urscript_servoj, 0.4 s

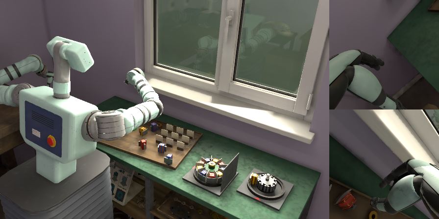R joints 87 17 -55 66 71 -108 101, 637 20 907, -4 -3 -100, 99 -15 -4, 13, tips 12 21 104, 13 57 105, 5 37 62. L joints -33 75 56 128 104 -83 44, 356 459 969, 0 0 -100, -100 0 0, 81, tips 13 10 103, 18 -89 104, 3 -90 105. Torso joints 190. Base. Camera -665 -1014 1782, 71 50 -49, 58 -81 1
servoj([1.5178, 0.2958, -0.9563, 1.1560, 1.2362, -1.8786, 1.7696]) # right
rq_move(214) # right
set_thumb([0.012, 0.021, 0.104]) # right
set_index([0.013, 0.057, 0.105]) # right
set_middle([0.005, 0.037, 0.062]) # right
servoj([-0.5682, 1.3015, 0.9702, 2.2427, 1.8203, -1.4498, 0.7605]) # left
rq_move(0) # left
set_thumb([0.013, 0.010, 0.103]) # left
set_index([0.018, -0.089, 0.104]) # left
set_middle([0.003, -0.090, 0.105]) # left
set_torso([0.190])
set_base([0.000, 0.000, 0.0000])

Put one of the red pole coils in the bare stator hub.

servoj([1.4973, 0.2299, -0.9105, 1.1547, 1.1578, -1.9347, 1.8723]) # right
set_thumb([0.013, 0.021, 0.104]) # right
servoj([-0.5661, 1.3024, 0.9615, 2.2420, 1.8144, -1.4452, 0.7599]) # left
set_torso([0.191])
set_base([0.000, 0.000, 0.0001])
